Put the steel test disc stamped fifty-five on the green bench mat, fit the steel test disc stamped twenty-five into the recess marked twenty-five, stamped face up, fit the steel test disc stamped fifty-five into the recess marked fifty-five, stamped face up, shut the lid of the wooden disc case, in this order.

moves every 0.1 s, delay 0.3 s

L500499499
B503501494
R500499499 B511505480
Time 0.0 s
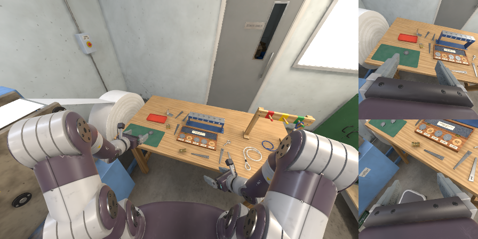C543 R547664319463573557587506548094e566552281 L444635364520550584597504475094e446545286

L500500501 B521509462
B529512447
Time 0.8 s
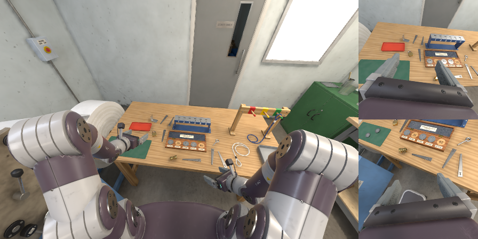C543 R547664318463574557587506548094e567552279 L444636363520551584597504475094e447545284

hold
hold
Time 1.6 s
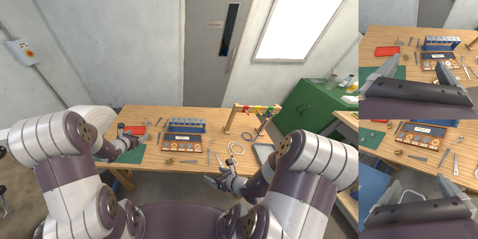C543 R547664319463574557587506548094e566552281 L444635364520550584597504475094e446545286

R494506521502498501500 L510515509499505500500
R489511535503497501500 L515526516498509501500
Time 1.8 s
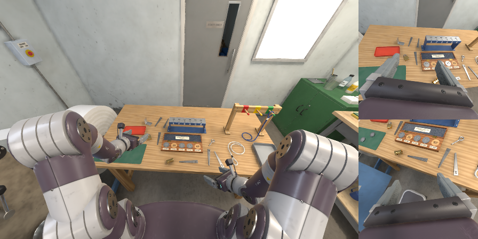C543 R547664319463573557587506548094e566552281 L444635364520550584597504475094e446545286

R487515545503497501500 L520534521498512501500
R486517550504496501500 L522539522498513500500
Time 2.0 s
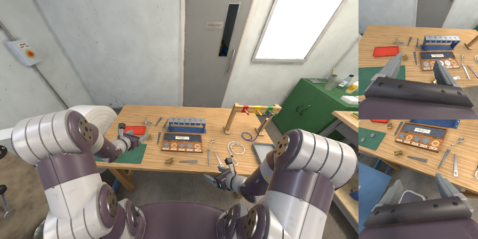C543 R545665325462572558586506550084e565554285 L447639367524551583595504470084e444547290

R486518551505496502500 L523541521497513500500
R486519550505496502500 L523541520497513501500
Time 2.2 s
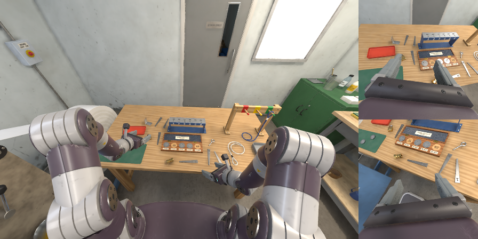C543 R543668332460571558585505552084e564559291 L450645370529552580593504464084e443551298

R487520549505496501500 L523540520498513501500
R487520549505496501500 L523541520498513501500
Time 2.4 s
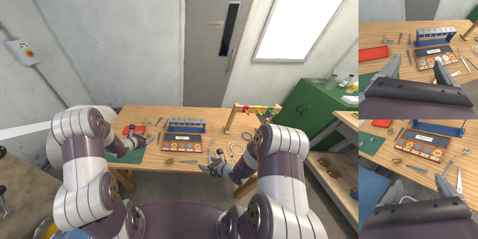C543 R539673346457568559583505555084e563564299 L456656375538555575588503453084e441558306

R486520549505496501500 L522541519498513501500
R486522549504496501500 L521542519498513501500
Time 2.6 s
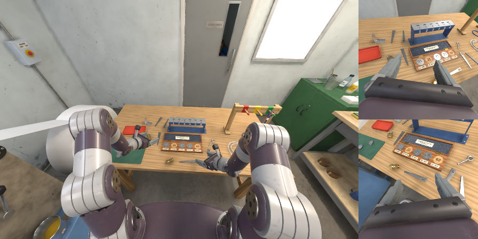C543 R537678356455566560581503558084e561571306 L461665380545556570583502445084e441566314

R487522548504497501500 L521542519498512500500
R488522547505497502500 L519540518498511501500
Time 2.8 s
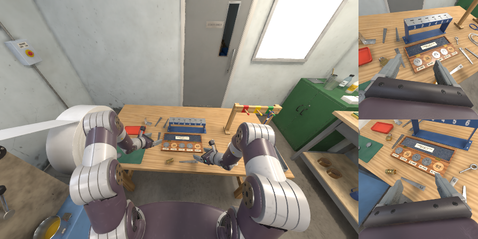C543 R534681364453565560580503560084e560577312 L464672383549557566579502439084e441574321

R488521543505497501500 L518537515498510501500
R491517532503498501500 L513528511499508501500
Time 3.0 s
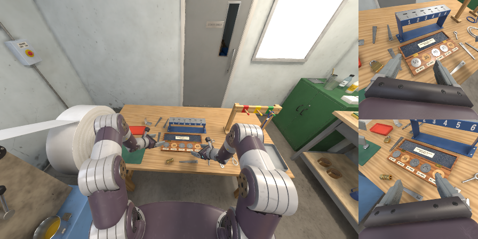C543 R531686375450563560578502562084e558584318 L468681388555558560573501432084e442583327

R494511521502499500500 L509518507500505500500
R498505510502499500500 L504508503500502500500
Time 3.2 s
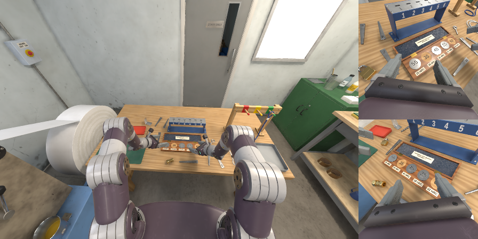C543 R529691384448560561576501564084e557592323 L472689391559560554567500426084e443591331

hold
hold
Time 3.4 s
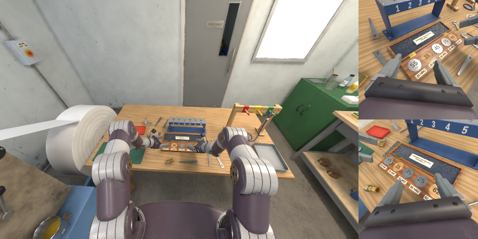C543 R527694389447559561576501565084e556597325 L474694393561560551564500423084e443596333

hold
hold
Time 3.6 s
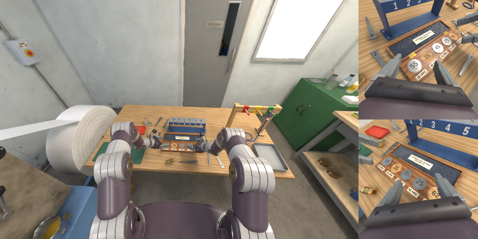C543 R527695390447559561575500566084e556598326 L475695393562560551564500423084e444597334

hold
hold
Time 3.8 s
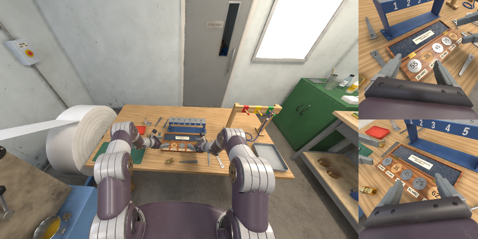C543 R527695390447559561575500566084e556598326 L475695393562560551564500423084e444597334

R500498498 L500498498
hold
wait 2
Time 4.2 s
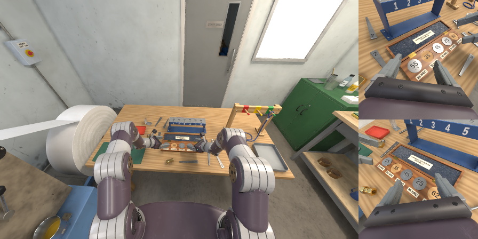C543 R527695390447559561575500566084e556598326 L475695393562560551564500423084e444597334

L502505501500500500491
L504512504500500500480
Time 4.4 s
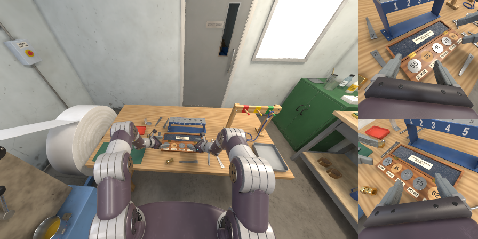C543 R527694390447559561575500566084e556597326 L475694393562560551564500423084e444597334

L505518506
L505521506
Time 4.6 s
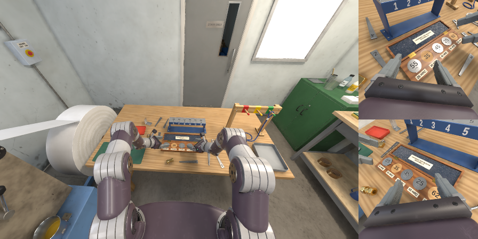C543 R527694390447559561575500566084e556597326 L475696394562560551564500423064e444598334

L504518504
L503513502501500500500
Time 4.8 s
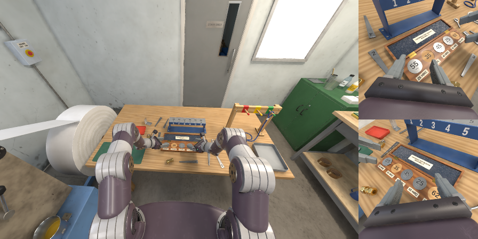C543 R527694390447559561575500566084e556597326 L476700395562560551564500423064e444602335

L501509500
L500507499
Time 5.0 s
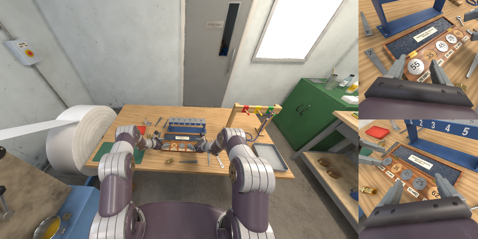C543 R527694390447559561575500566084e556597326 L477704396562560550564499423064e445607336

L500503499
L500501499
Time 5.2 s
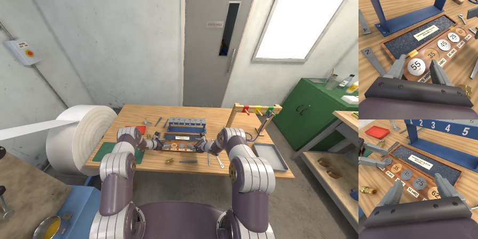C543 R527694390447559561575500566084e556597326 L477706396562560551563500423064e445609336

hold
L500500498500500500460
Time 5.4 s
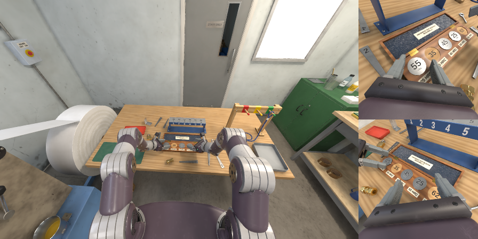C543 R527694390447559561575500566084e556597326 L477707396562560551564500423064e445610336

L500500499500500501460
L500500499500500501460
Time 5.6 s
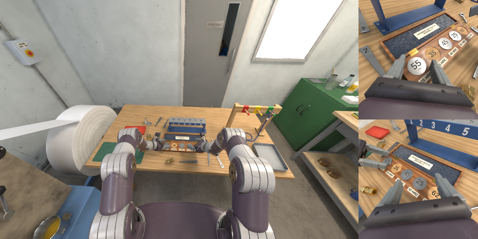C543 R527694390447559561575500566084e556597326 L477707397562560551564500423062e445610336

L500499499500500500490
L500499499500500500490
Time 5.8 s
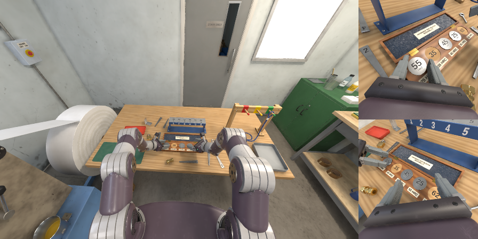C543 R527694390447559561575500566084e556597326 L477707396562560551564500423049e445610336

L500499499500500500490
hold
hold
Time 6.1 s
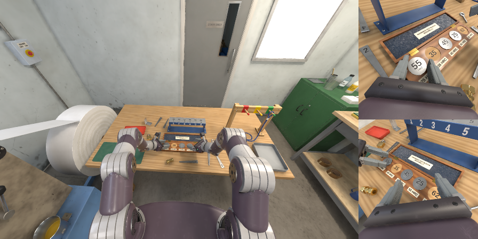C543 R527694390447559561575500566084e556597326 L477707396562560551564500423049e445610336

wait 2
L499490498
L495481496500498500500
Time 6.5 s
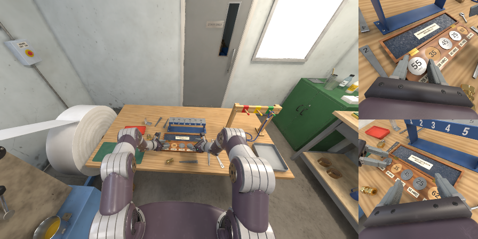C543 R527694390447559561575500566084e556597326 L477707396562560551564500423049e445610336

L481480491500494500500
L466484485500489500500
L454488480500485500500
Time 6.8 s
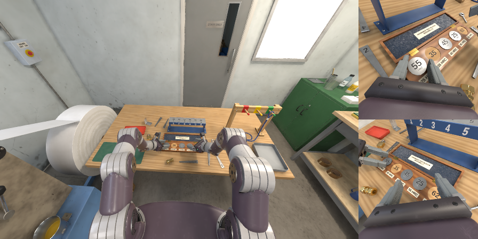C543 R527694390447559561575500566084e556597326 L476705396562560551564500423049e445606335

L448492477500484500500
L447495476500483500500
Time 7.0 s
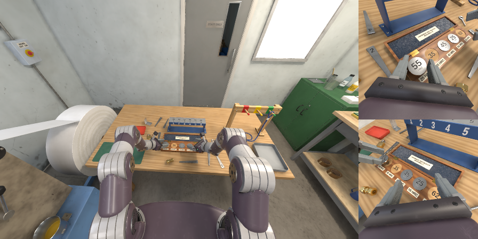C543 R527694390447559561575500566084e556597326 L469700393557560556570500429049e441601333

L446496476500482500500
R501499499 L446496476500482500500
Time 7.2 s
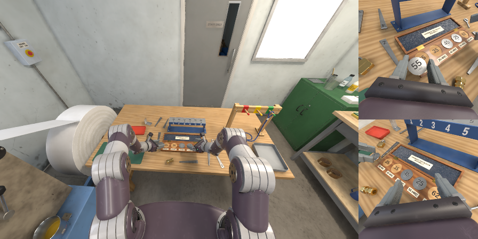C543 R527694390447559561575500566084e556597326 L461699390552560561576500435049e436598330

L446497476500483500500
L447499477500483501500
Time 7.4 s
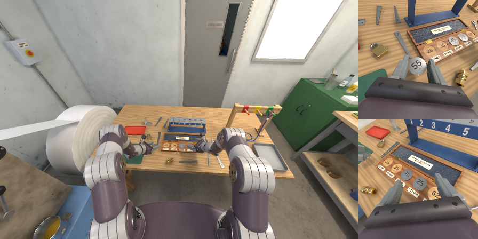C543 R527694390447559561575500566084e556597326 L450698385544560567584500445049e430596326

Re500501499 L451501478500484501500e474499486
L462501482500487500500
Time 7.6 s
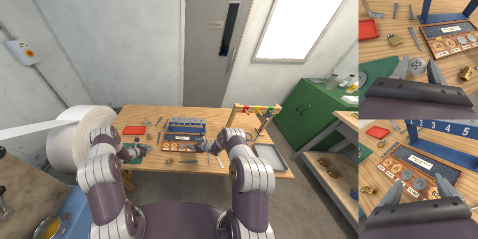C543 R527694390447559561575500566084e556597326 L436697378533560573591500459049e424595322

L474501488500491500500
L487501494
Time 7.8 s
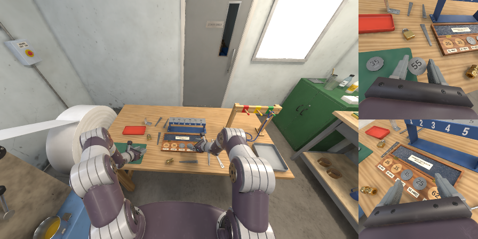C543 R527694390447559561575500566084e556598326 L428697375526560576594500467049e418594319

L496499498
hold
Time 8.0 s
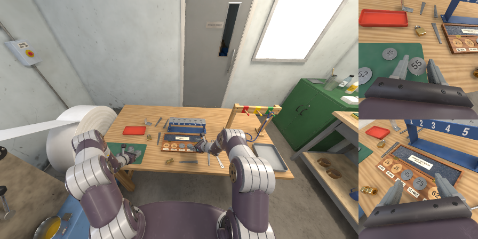C543 R527695390447559561575500566084e557599326 L420699371519560578597500476049e415596317

hold
R498505502500500500491 L502504505
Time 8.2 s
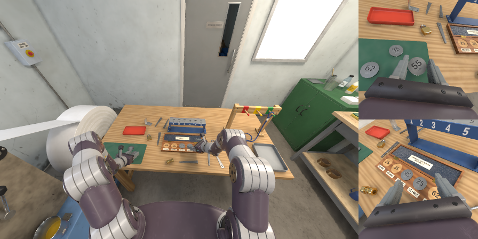C543 R527695390447559561575500566084e557599326 L419699371518560578597500477049e415596316

R495512505500500500480 L503511511
R492519508 L504517517
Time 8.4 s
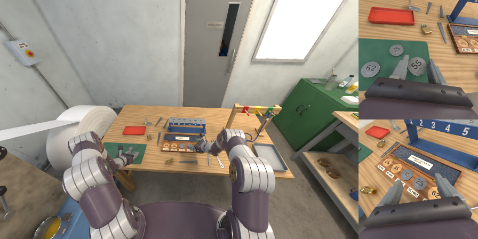C543 R527695390447559561575500566084e556599326 L419699371518560578597500477049e414596316

R491520509 L505519518
R493518506 L504516514
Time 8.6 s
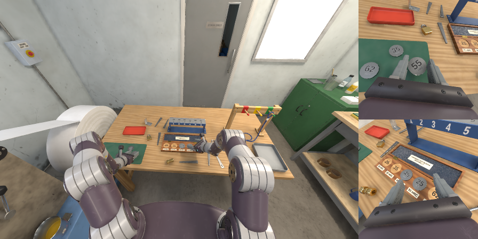C543 R526698392447559561575500566064e556601327 L419701373518560578597500477049e415598318

R497513502 L503511507
R499509500 L502509502
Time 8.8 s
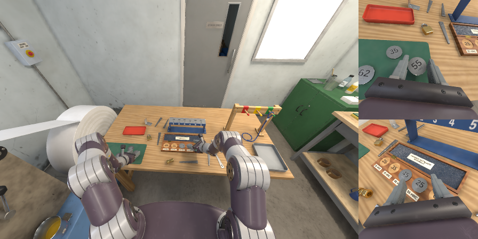C543 R524703394447559561575500566064e554606328 L420706377518560578597500477049e417603320

R500507499 L501507500
R501504499 L501504499
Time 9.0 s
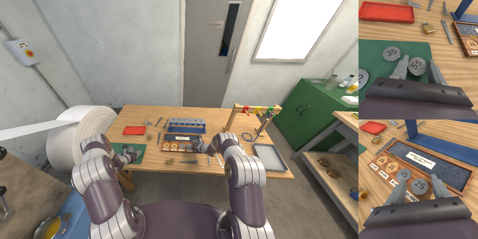C543 R523706394447559561575500566064e554610328 L420709379518560578597500477049e417606321

hold
hold
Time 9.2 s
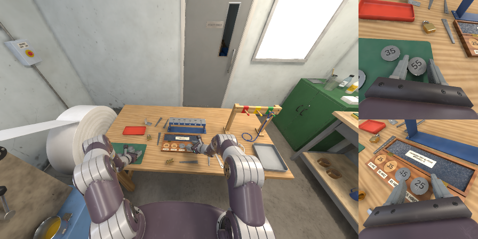C543 R523708395447559561575500566064e553611329 L420710380518560578597500477049e417608322

R500501499500501500460
R500501499500500500460
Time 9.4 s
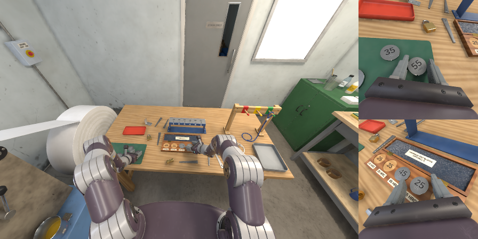C543 R523708395447559561575500566064e553612329 L420711380518560578597500477049e417608322

R501501498500500500460
R501501499500500499490
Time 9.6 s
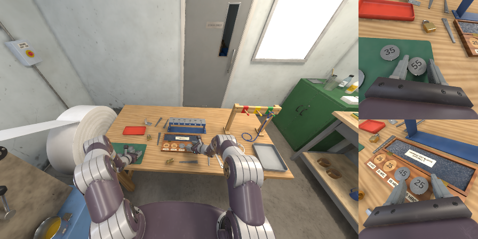C543 R523708395447558561576500565049e553612329 L420711380518560578597500477049e417608322

R501501499500500499490
R500501499500500500490
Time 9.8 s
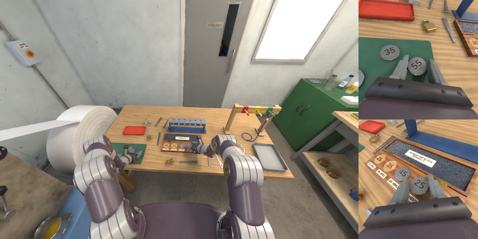C543 R523708395447558561576500566049e553612329 L420711380518560578597500477049e417608322

hold
hold
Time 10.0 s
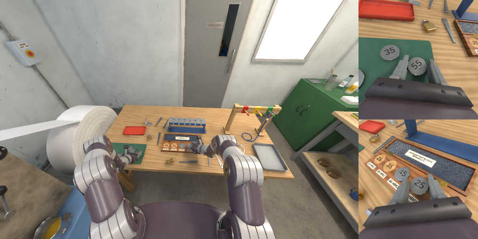C543 R523708395447558561576500566049e553612329 L420710380518560578597500477049e417608323

hold
hold
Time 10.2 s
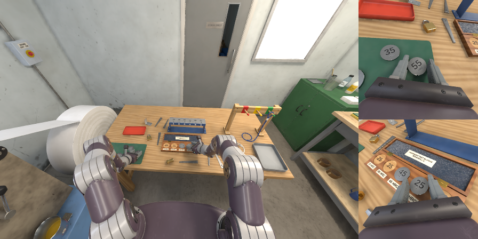C543 R523708395447558562576500565049e553612329 L420710380518560578597500477049e417608322

R500493499 L501501499500499500513
R496485499499499499500 L501500499
R484482499500494499500 L500492499
R472485498500490500500 L500484497
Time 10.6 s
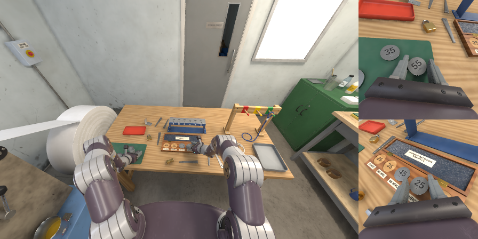C543 R523708395447558561576500565049e553611329 L420711380518560578597500477051e417608322

R461489497500486501500 L499476491
R455493497500484501500 L498473487
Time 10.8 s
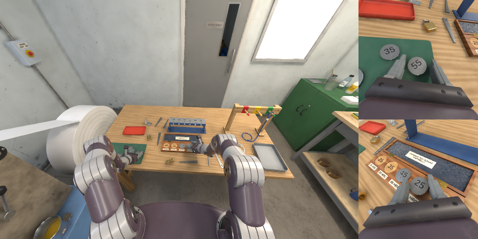C543 R521704395447559560575500566049e552608328 L420711380518560578598500478062e417607322

R452496496500483500500 L497477488
R452498496500483500500 L498483490
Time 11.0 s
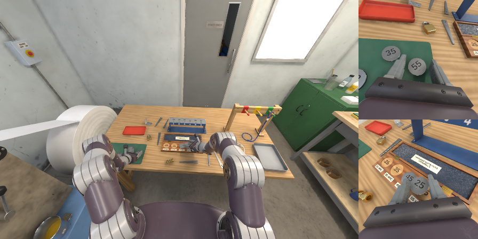C543 R514701394442559556569500572049e549607329 L420707379517560578598500478062e417603321

R454500497500484501500 L500491494500501500500
R460502497501486501500
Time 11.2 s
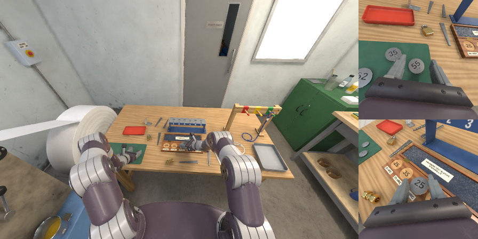C543 R504701394435559548560500580049e544608330 L420701376517560578598500478062e417598319

R470502498501489500500
R480502498500493500500
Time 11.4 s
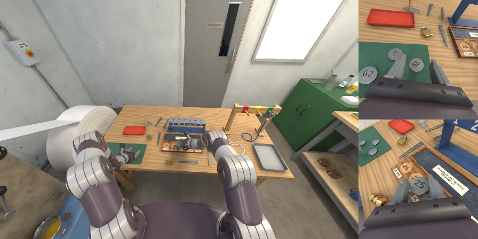C543 R494701393430559540549500587049e540610332 L419698374517560578598500478062e417596318

R491500498500496501500 L501498499
hold
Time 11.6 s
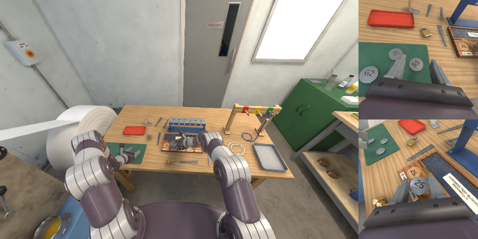C543 R486702393426559533541500591049e537613332 L419698374518560578597500478062e417596318

R501498499
hold
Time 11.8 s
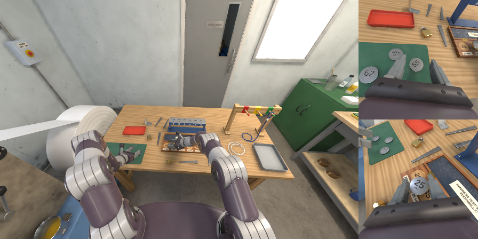C543 R482702393425559529537500593049e536615332 L420698374518560578597500478062e417596318

hold
R497500501499500497500
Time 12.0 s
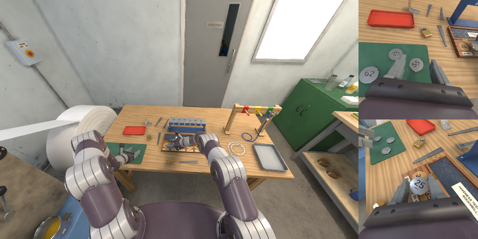C543 R482702393424559529536500593049e536615333 L419698374518560578597500478062e417595318

R493502503498500495500
R490504504498500493500
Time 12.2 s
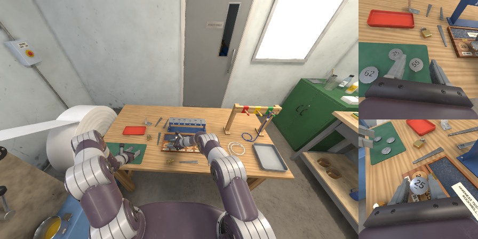C543 R482702393424559529536500593049e536615333 L419698374518560578597500478062e416596318

R489504504498500492500
R489504504497500492500
